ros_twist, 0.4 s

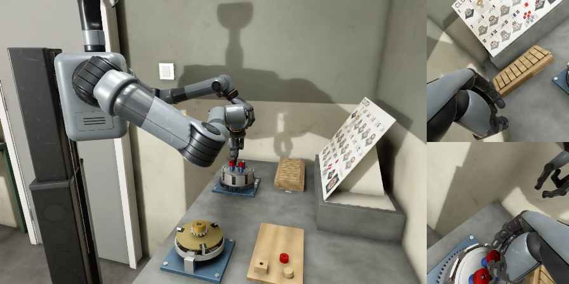R 518 72 125, 0 -1 -100, 36 93 -1, 19, tips 16 30 123, 25 66 124, 6 65 124, -13 40 62. L 625 255 204, 0 1 -100, -86 51 0, 13, tips 17 -32 124, 25 -62 124, 6 -61 124, -13 -40 66. Base. Camera 194 -963 524, 22 93 -30, 97 -23 -1

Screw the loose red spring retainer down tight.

right_twist: {linear: {x: 0.005, y: -0.003, z: -0.012}, angular: {x: -0.01, y: 0.00, z: 1.94}}
right_gripper: {position: 0.017}
right_thumb: {thumb_x: 0.000, thumb_y: 0.006, thumb_z: 0.000}
right_index: {index_x: 0.001, index_y: -0.008, index_z: 0.000}
right_middle: {middle_x: 0.000, middle_y: 0.002, middle_z: 0.000}
right_ring: {ring_x: 0.000, ring_y: 0.000, ring_z: 0.007}
left_twist: {linear: {x: 0.000, y: 0.000, z: 0.000}, angular: {x: 0.00, y: 0.00, z: 0.00}}
left_gripper: {position: 0.013}
left_thumb: {thumb_x: 0.000, thumb_y: 0.000, thumb_z: 0.000}
left_index: {index_x: 0.000, index_y: 0.000, index_z: 0.000}
left_middle: {middle_x: 0.000, middle_y: 0.000, middle_z: 0.000}
left_ring: {ring_x: 0.000, ring_y: 0.000, ring_z: 0.000}
cmd_vel: {linear: {x: 0.000, y: 0.000}, angular: {z: 0.000}}
